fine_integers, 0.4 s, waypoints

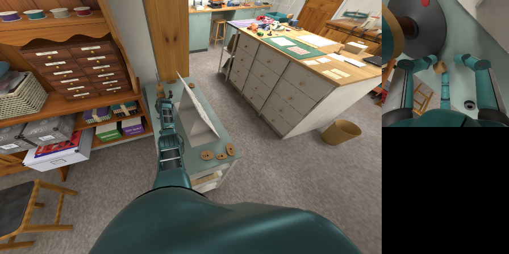R 747 -116 800, 27 -4 -96, -96 -7 -27, 40, tips 0 -29 152, 25 14 153, -24 14 152. Base. Head -24 52. Camera 98 -31 1462, 56 -25 -79, -41 -91 0
74722,-11616,80039,-21646,20247,-3375,4022,0,-2863,15224,2476,1429,15273,-2426,1401,15217,0,0,0,-4212,9101

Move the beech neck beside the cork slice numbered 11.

74697,-11622,79911,-21657,20253,-3368,2531,0,-2217,15247,1670,953,15230,-1944,1159,15233,-16,0,3,-4212,9101
